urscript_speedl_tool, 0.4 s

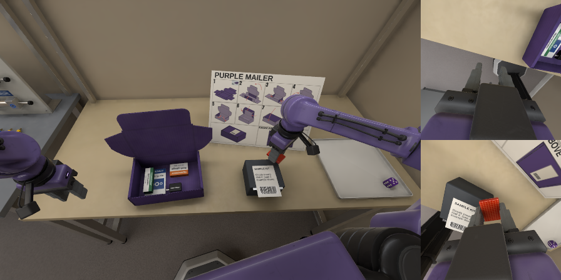R 236 535 352, 1 100 -1, 75 0 67, 39. L -392 501 194, 0 100 1, 99 0 14, 40. Base. Head -16 52. Camera 644, 0 79 62, 100 0 0

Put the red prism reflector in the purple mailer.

speedl(in_tool([0.105, -0.207, -0.002, 0.00, 0.00, 0.79]), a=5) # right
rq_move(177) # right
speedl(in_tool([0.000, 0.000, 0.000, 0.00, 0.00, 0.00]), a=5) # left
rq_move(146) # left
set_base([0.000, 0.000, 0.000])
set_head([0.00, 0.00])
